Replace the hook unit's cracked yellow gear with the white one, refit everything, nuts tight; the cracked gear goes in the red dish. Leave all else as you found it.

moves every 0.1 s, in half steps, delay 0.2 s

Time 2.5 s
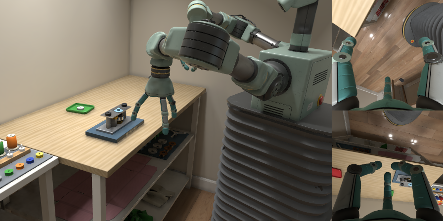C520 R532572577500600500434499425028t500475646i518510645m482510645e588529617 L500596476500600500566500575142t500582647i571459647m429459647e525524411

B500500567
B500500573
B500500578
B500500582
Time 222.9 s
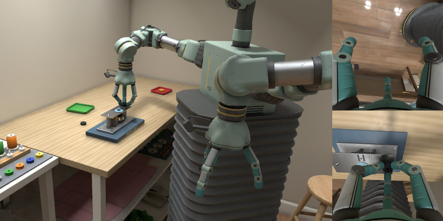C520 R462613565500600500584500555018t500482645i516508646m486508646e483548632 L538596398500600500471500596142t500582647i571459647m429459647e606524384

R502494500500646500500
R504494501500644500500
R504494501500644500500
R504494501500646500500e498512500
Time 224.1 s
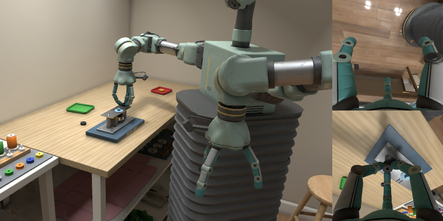C520 R461613565500600500469500405018t500482645i515508646m485508646e483556632 L538596398500600500471500596142t500582647i571459647m429459647e606524385

R504494499500460500500t500498500i502501500m499501500
R502496498500410500500t500496500i503501500m498501500
R502498500500374500500i503502500m499502500e502478502
R502498500500360500500t500498500m499501499
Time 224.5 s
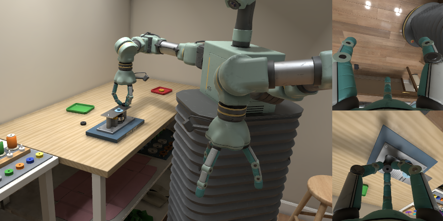C520 R462612565500600500463500407022t500480646i516509646m482508647e483556632 L538595398500600500471500596142t500582647i571459647m429459647e606524385

R502498502500356500500i503501500m498502500
R502498502500354500500t500499500i502501500m497502500
R502498502500354500500t500498501
R502498502500356500500i501501501
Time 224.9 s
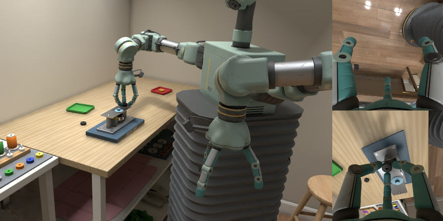C520 R462612565500600500536500407027t500478646i519511646m481510646e483553632 L538596398500600500471500596142t500582647i571459647m429459647e606524385

R502496500500356500500e499476496
R502498500500356500500
R500498500500354500500
R502498502500354500500
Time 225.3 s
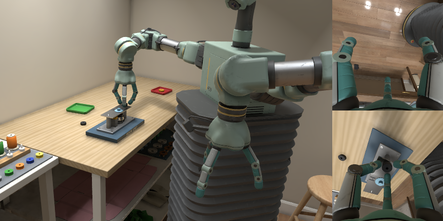C520 R462612565500600500594500465032t500476647i521512647m479512646e483550632 L538596398500600500471500596142t500582647i571459647m429459647e606524385

R502498502500354500500
R502498502500356500500
R502498500500356500500
R502498500500356500500e499480496
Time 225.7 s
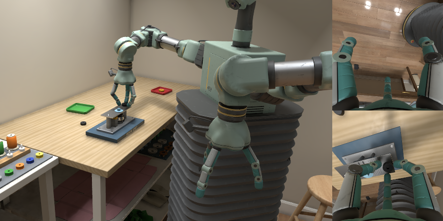C520 R462612565500600500589500546032t500476647i521512647m479512646e483547632 L538596398500600500471500596142t500582647i571459647m429459647e606524384

R502498500500354500500
R502498502500354500500
R502498502500354500500
R502498502500356500500
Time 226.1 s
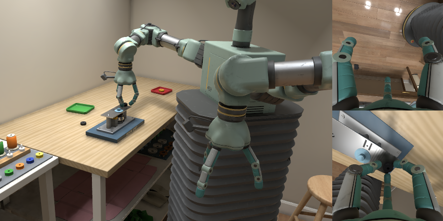C520 R462612565500600500525499597032t500476647i521512647m479512646e483544631 L538596398500600500471500596142t500582647i571459647m429459647e606524384

R502496500498356500500e501480496
R502498500500356500500
R502496500500356500500
R502498502500354500500
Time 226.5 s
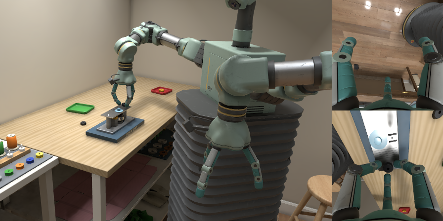C520 R462612565500600501445500583032t500476647i521512647m479512646e483542631 L538596398500600500471500596142t500582647i571459647m429459647e606524384

R502498502500354500500
R502498502500362500500t500504500i496498500m504499500
R502498502500396500500t500512500i489494500m510495500
R502498500500434500500t500512500i489494500m510495500
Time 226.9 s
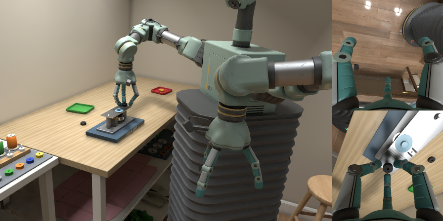C520 R462612565500600500401500515032t500476647i521512647m479512646e483539630 L538596398500600500471500596142t500582647i571459647m429459647e606523384

R502498500t500506500i497499499m505497500
R500498500500488500500t500503497i495497496m506497496
Rt500508494i489493492m513493492
Rt500510494i487491492m515492491
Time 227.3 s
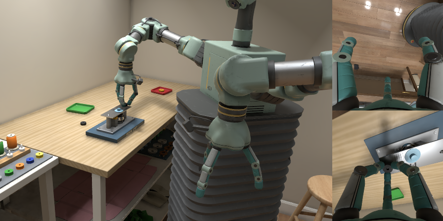C520 R462612565500600500406500467020t500483648i515509648m483509648e484538630 L538596398500600500471500596142t500582647i571459647m429459647e606523384

Rt500508496i490494495m511495494
Ri490495495
R502496500500526500500m511495494e500494500
R502496500500570500500t500509496m512495494
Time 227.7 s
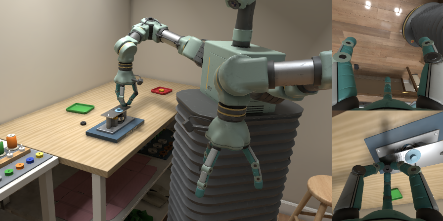C520 R462612565500600500406500466018t500483646i515508646m484508646e483538630 L538596398500600500471500596142t500582647i571459647m429459647e606523384

R502496500500612500500m512494494
R502496502500636500500t500509496i488495494m512492494
R502496502500642500500m512491493
R502498502500644500500t500510495i485495493m513490492
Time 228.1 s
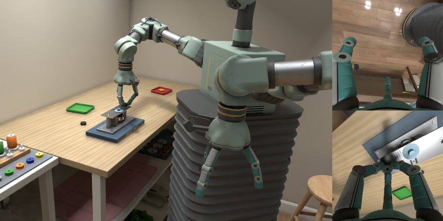C520 R462612565500600500400500496018t500483646i515507646m485510646e483538630 L538596398500600500471500596142t500582647i571459647m429459647e606524384

R504498503500646500500t500511495i484495492m514489492
R504496503500646502500t500509495i485496493m512490492e498514500
R504496503500646500500t500511495i484495492m514489492
R504496501500644500500
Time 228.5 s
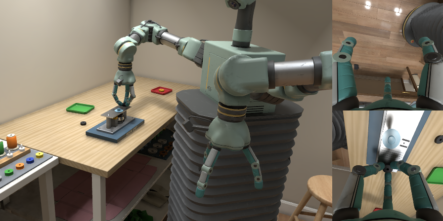C520 R461612565500600500429500570018t500484646i515507646m485510646e483541631 L538596398500600500471500596142t500582647i571459647m429459647e606524384

R504498501500644500500i483496492
R504498501500646500500
R506498501500646500500e498510500
R506496501500646500500
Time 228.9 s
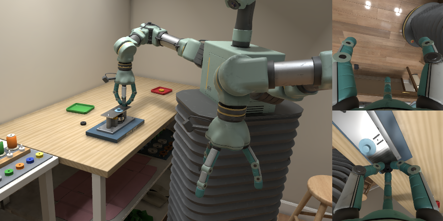C520 R461612565500600500505500600018t500484646i515507646m485510646e483544631 L538596398500600500471500596142t500582647i571459647m429459647e606524384

R506496501500644500500t500510495m513488491
R506498501500644500500
R506498499500644500500
R504496499500646500500
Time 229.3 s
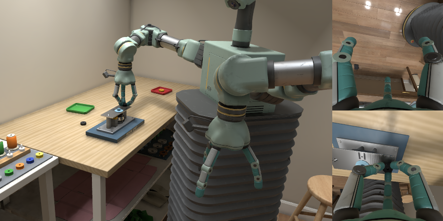C520 R461612565500600500578500563018t500484646i515507646m485510646e483546632 L538596398500600500471500596142t500582647i571459647m429459647e606524385

R504496499500646500500
R504496499498646500500i483497492
R504498499498644500500e498512498
R502498498500644500500
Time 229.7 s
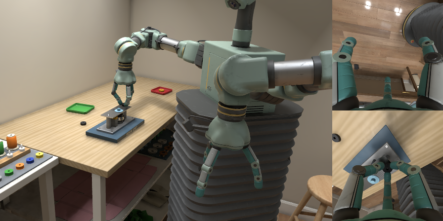C520 R462612566500600500599500484018t500483646i515507646m484509646e483550632 L538595398500600500471500596142t500582647i571459647m429459647e606524385

R502498498500644500500
R503496496500644500500
R500496498500644500500
R500496498500644500500
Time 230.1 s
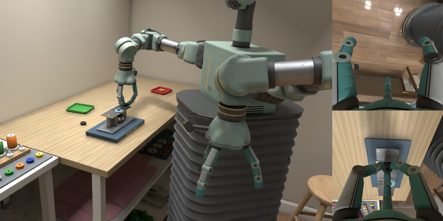C520 R462613566500600500554500416018t500483646i514507646m484508646e483552632 L538595398500600500471500596142t500582647i571459647m429459647e606524385

R500498498500622500500
R500498500500582502500
R500496500500542502500t500506497i492498496m508495496
R500496500500520502500t500501500i500500501m501500500
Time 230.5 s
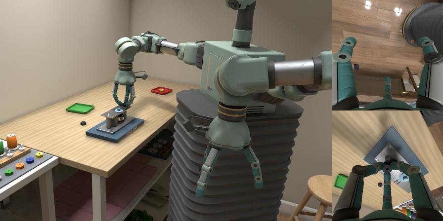C520 R462613565500600500476500403018t500483646i514507646m484508646e483556632 L538596398500600500471500596142t500582647i571459647m429459647e606524384

R500496500498484500500t500498500i501501500m499501500
R500498500498436500500t500497500i502502500m497501500e500486498
R502498500500390500500t500497499i503503499m497501499
R502498500500364500500t500496500i505504500m496502500
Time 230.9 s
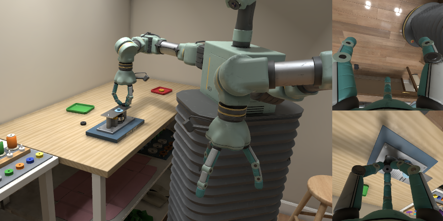C520 R462612565500600500460500409021t500481647i515507647m483509646e483556632 L538596398500600500471500596142t500582647i571459647m429459647e606524384

R504498501500356500500t500496500m498502500
R502498502500356500500m499502501
R502498502500356500500i502501500
R502498502500356500500e499478496
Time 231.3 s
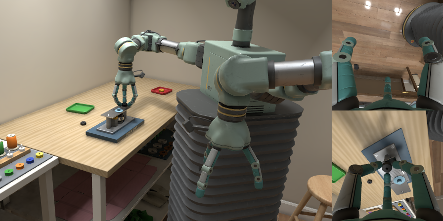C520 R462613565500600500527500404030t500477646i519511646m479511646e483553632 L538596398500600500471500596142t500582647i571459647m429459647e606523384

R502498502500354500500
R502498500500354500500
R502498500500354500500
R502498500500356500500
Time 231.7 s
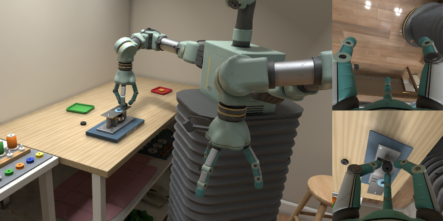C520 R462612565500600500589500455032t500475646i521512646m479512647e483550632 L538596398500600500471500596142t500582647i571459647m429459647e606523384

R502496502500356500500
R502498502500356500500
R502498502500354500500e500480498
R502498502500354500500
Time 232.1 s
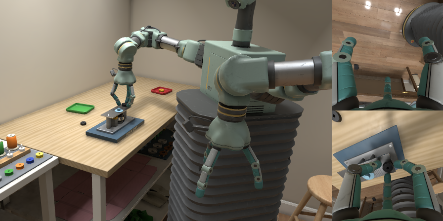C520 R462613565501600500593499536033t500475646i521512646m479512647e483548632 L538596398500600500471500596142t500582647i571459647m429459647e606523384

R502496500498354500500
R502496500500356500500
R502498500500356500500e499478494
R502498502500356500500
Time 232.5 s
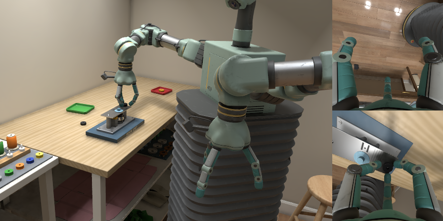C520 R462612565500600500535499594033t500475646i521512646m479512647e483545631 L538596398500600500471500596142t500582647i571459647m429459647e606524384

R502498502500354500500
R502498502500354500500
R502498500500354500500
R502498500500356500500
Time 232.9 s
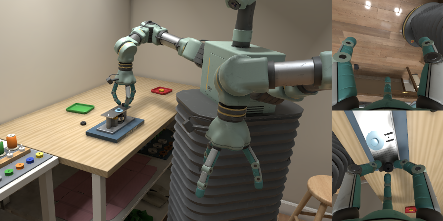C520 R462612565500600501454500589033t500475646i521512646m479512647e483541631 L538596398500600500471500596142t500582647i571459647m429459647e606524385

R502498500500356500500
R502498502500356500500e501478494
R502498502500376500500t500508500i493496500m507496500
R502496502500414500500t500511500i490494500m511494500
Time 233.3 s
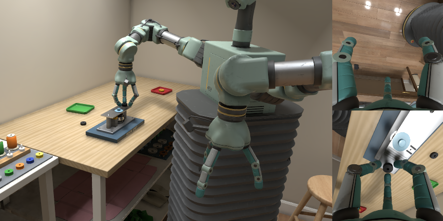C520 R462612565500600500403499525033t500475646i521512646m479512647e483539630 L538596398500600500471500596142t500582647i571459647m429459647e606524385

R502498500500454500500t500511500i490494500m511494500
Rt500500499i499499499m502499498
Rt500503497i494496495m508496494
Rt500508494i488493491m515492489
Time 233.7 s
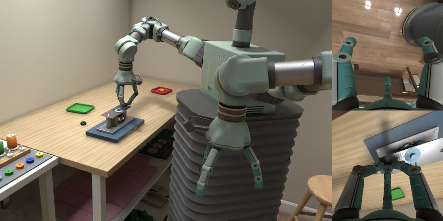C520 R462612565499600500405500468020t500483647i516509648m484509648e484537630 L538596398500600500471500596142t500582647i571459647m429459647e606524385

Rt500510494i486492491m517491490
R502496500500500500500t500508496i490495494m514494493
Rt500505498i492497497m511495495
hold
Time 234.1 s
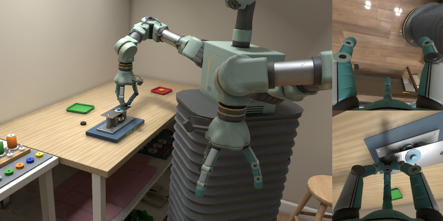C520 R462613565500600500406500466018t500483645i515508645m484508646e484537630 L538596398500600500471500596142t500582647i571459647m429459647e606524385

R502496500500508500500
R502496500500546500500i492496496
R502496500500592500500
R502498500500626500500
R502498502500640500500
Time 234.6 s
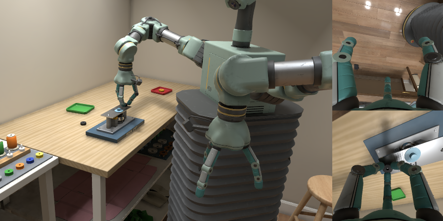C520 R462613565500600500402500478019t500483645i515508646m484509646e484537630 L538596398500600500471500596142t500582647i571459647m429459647e606524385

R502498502500644500500t500506497i490497495m512493494
R502496500500646500500t500507497i488496494m513492493
R504496501500646500500t500508496i486495493m514491492e498512502
R504496501500646502500t500509496m515491491
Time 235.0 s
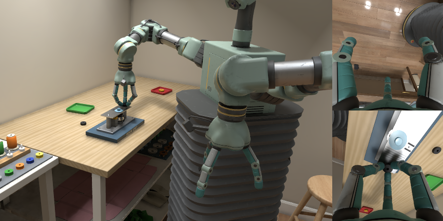C520 R462613565500600501416500554018t500483645i516507646m485509646e483540630 L538596398500600500471500596142t500582647i571459647m429459647e606524385

R504498501500644502500m515490491
R504498501500644500500i485495492
R504498503500644500500
R504496501500646500500
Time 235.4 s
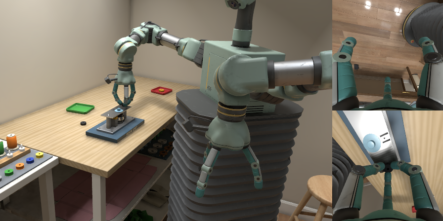C520 R461613565500600500484500599018t500484645i516507646m485509646e483542631 L538596398500600500471500596142t500582647i571459647m429459647e606523384

R504496501500646500500e498512500
R504498501500646500500
R504498501500644500500
R504498501500644500500i485496493m514490492
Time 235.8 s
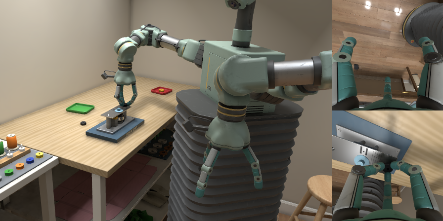C520 R461613565500600500563500578018t500484645i516507645m485509646e483546632 L538596398500600500471500596142t500582647i571459647m429459647e606524384

R504498499500646500500
R504498499500646500500
R504498499500646500500e498514502
R504498499500644500500i484497493
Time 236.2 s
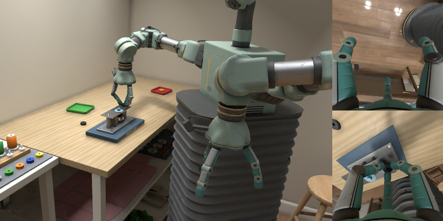C520 R461613565500600500600500505018t500483645i515507645m485509646e483549632 L538595398500600500471500596142t500582647i571459647m429459647e606524385

R504498499500644500500
R504498499500644500500
R502498498498644500500
R502498498498646500500e498512498
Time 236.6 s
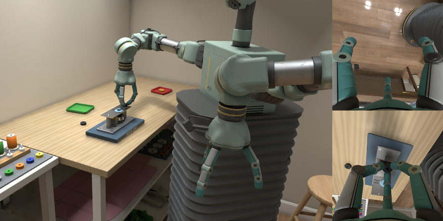C520 R462613565500600500571500429018t500483645i515507645m484508646e483551632 L538595398500600500471500596142t500582647i571459647m429459647e606524384

R502498498500646500500
R502496498500638500500
R502498498500602500500
R502498500500560500500t500507497i490498496m512494494
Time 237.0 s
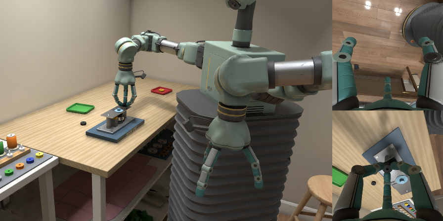C520 R462613565500600500495500400018t500483645i514508645m484508646e483554632 L538596398500600500471500596142t500582647i571459647m429459647e606524384

R502498500500528500500t500502499i497499499m504498498
R502498500500506500500t500499500i501500500m500501500
R500498500500460500500t500498500i502501500m498501500
R502498500500412500500t500497500i503502500m498501500
